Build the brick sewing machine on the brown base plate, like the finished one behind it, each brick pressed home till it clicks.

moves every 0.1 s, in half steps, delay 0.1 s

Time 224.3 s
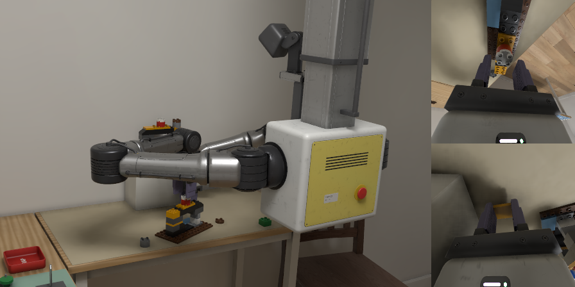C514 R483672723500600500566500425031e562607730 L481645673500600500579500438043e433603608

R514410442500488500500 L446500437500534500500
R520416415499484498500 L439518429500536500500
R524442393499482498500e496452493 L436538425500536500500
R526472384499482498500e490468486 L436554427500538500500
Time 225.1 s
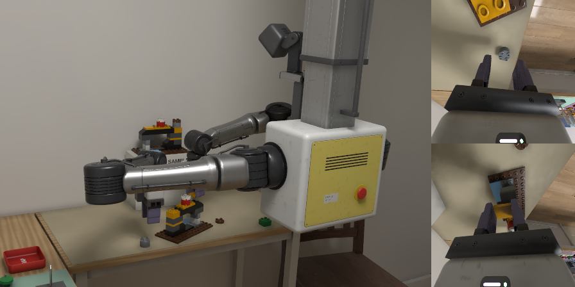C514 R491652689499600500580500440031e562590729 L457661645501600500539500408043e438603568

R503514489499498498500 L485548484501512502500
R501510498 L494532495
L498516501
hold
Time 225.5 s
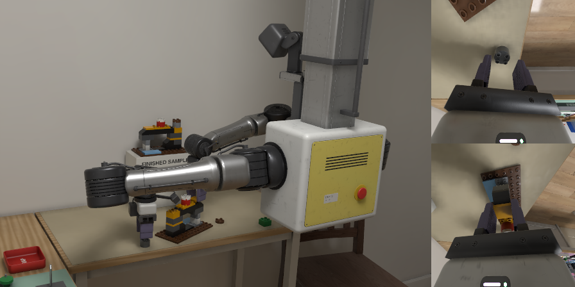C514 R492655687500600500581500442031e560591728 L454670642500600500532500405043e440604564

hold
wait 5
R499500498
R497500497
R497502497
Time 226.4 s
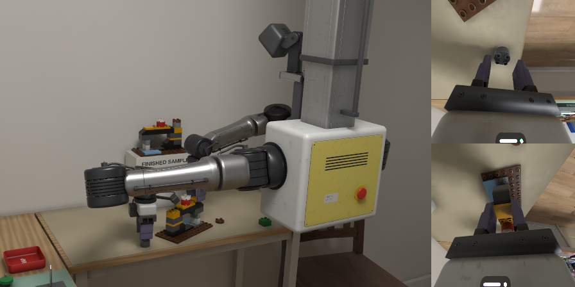C514 R491655686500600500581500442031e560591727 L454670642500600500532500405043e440604564

R499504498
R499506498
R500506500 L500502500
R500514500 L501510502
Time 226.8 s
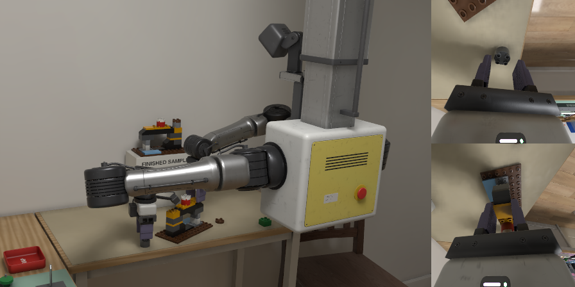C514 R491655686500600500581500442031e560592727 L454670642500600500532500405043e440604564

R500522500 L504518505
R500522500 L504526505
L501530502
R502510499 L499524498
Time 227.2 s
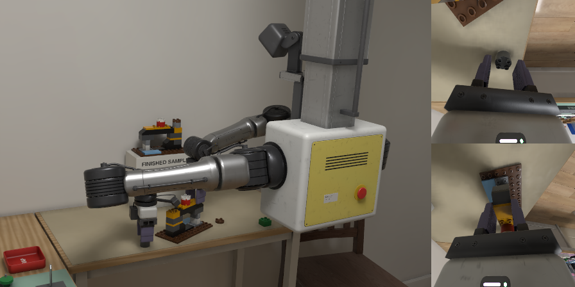C514 R491656686500600499581500442031e559592727 L454673643500600500532500405043e439605565

R502502499 L501516498
hold
hold
hold
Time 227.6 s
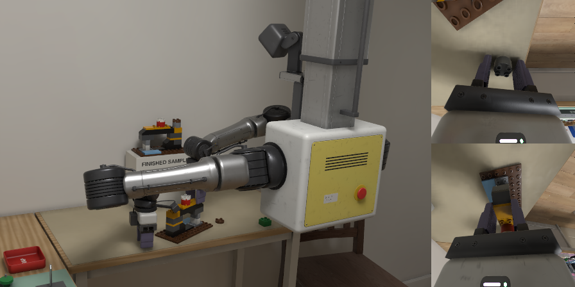C514 R491656686500600499581500442031e560592727 L454677643500600500532500405043e439607566

R500502500500500500513 L500500500500500500460
L500500500500500500460
L500500500500500500460
hold
R500500500 L500500500500500500466
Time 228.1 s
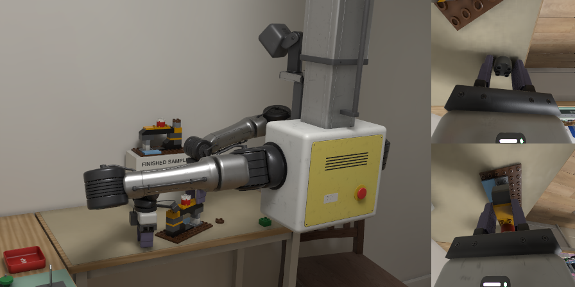C514 R491656686500600499581500442037e560593727 L454677643500600500532500405034e439607566

hold
hold
hold
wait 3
R510474505500496500500 L500476500
